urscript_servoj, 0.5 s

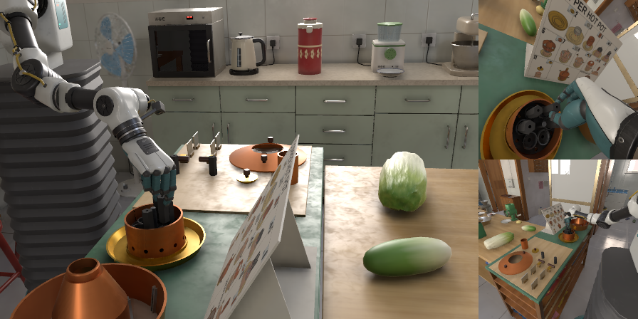R joints 26 46 55 29 -55 18, 468 -679 132, -1 0 -100, 77 -64 -1, 8, tips 17 30 124, 16 60 125, 7 45 63, -10 43 56, -22 42 51. Torso joints 444. Base. Camera 654 -1599 567, -2 93 -36, 100 0 -4
servoj([0.4512, 0.8065, 0.9539, 0.5083, -0.9513, 0.3214])
rq_move(234)
set_thumb([0.017, 0.030, 0.124])
set_index([0.016, 0.060, 0.125])
set_middle([0.007, 0.045, 0.063])
set_ring([-0.010, 0.043, 0.056])
set_little([-0.022, 0.042, 0.051])
set_torso([0.444])
set_base([0.000, 0.000, 0.0000])

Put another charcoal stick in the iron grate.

servoj([0.4652, 0.8107, 0.9058, 0.5795, -0.9056, 0.1937])
rq_move(255)
set_thumb([0.019, 0.061, 0.111])
set_index([0.021, 0.030, 0.110])
set_ring([-0.011, 0.042, 0.056])
set_base([0.000, 0.000, -0.0005])
